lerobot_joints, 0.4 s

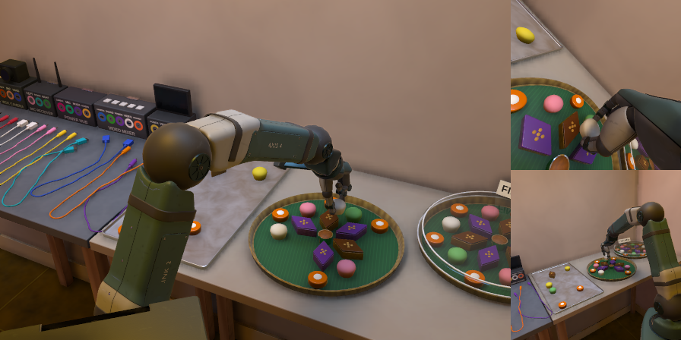R joints 54 20 98 24 -11, 419 -478 75, -8 -8 -99, 70 -71 0, 19, tips 15 23 124, 15 70 125, 7 43 69. Torso joints 477. Base. Camera -579 -85 849, 82 -17 -54, -22 -97 -3
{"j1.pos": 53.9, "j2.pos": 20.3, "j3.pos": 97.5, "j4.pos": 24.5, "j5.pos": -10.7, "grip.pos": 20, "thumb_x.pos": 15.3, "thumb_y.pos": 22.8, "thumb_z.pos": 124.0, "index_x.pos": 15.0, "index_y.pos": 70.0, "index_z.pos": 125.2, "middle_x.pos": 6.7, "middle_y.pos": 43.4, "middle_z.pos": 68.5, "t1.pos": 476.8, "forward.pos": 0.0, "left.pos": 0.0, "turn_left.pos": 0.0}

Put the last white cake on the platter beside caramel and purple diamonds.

{"j1.pos": 62.6, "j2.pos": 21.1, "j3.pos": 98.2, "j4.pos": 23.2, "j5.pos": -11.4, "grip.pos": 5, "thumb_x.pos": 15.5, "thumb_y.pos": 25.8, "thumb_z.pos": 123.4, "index_x.pos": 15.7, "index_y.pos": 67.4, "index_z.pos": 125.0, "middle_x.pos": 6.7, "middle_y.pos": 43.4, "middle_z.pos": 69.3, "t1.pos": 476.8, "forward.pos": 0.0, "left.pos": 0.0, "turn_left.pos": 0.0}
